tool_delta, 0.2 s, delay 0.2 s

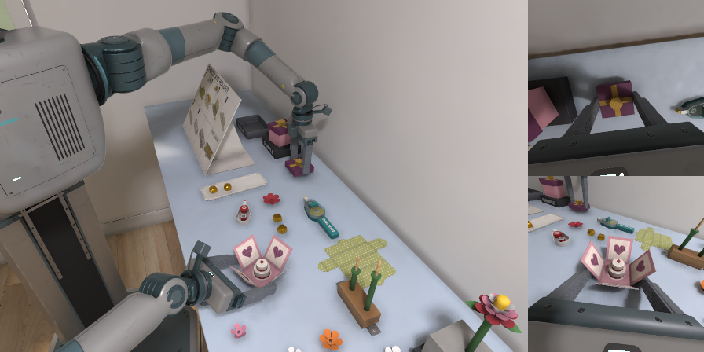R -33 670 529, 62 53 58, 68 1 -73, 112. L 119 654 990, 0 100 0, 40 0 -92, 76. Base. Camera 688, -1 58 82, 100 1 0

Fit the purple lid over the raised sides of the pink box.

R506499496500500500480 L474535430500496496498 B500500500
